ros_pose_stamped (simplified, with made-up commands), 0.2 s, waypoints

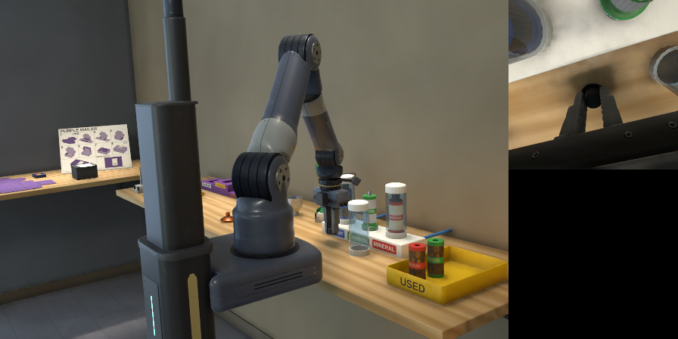R 421 191 51, 0 0 -100, 2 -100 0, 21. Base. Camera -588 -1045 503, 51 84 -16, 85 -52 -5
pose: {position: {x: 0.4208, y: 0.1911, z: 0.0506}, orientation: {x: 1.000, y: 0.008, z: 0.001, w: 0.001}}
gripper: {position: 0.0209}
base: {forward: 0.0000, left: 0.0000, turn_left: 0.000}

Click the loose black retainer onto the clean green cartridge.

pose: {position: {x: 0.4469, y: 0.1749, z: 0.1512}, orientation: {x: 1.000, y: 0.008, z: 0.004, w: 0.000}}
gripper: {position: 0.0000}
base: {forward: 0.0004, left: 0.0006, turn_left: -0.001}
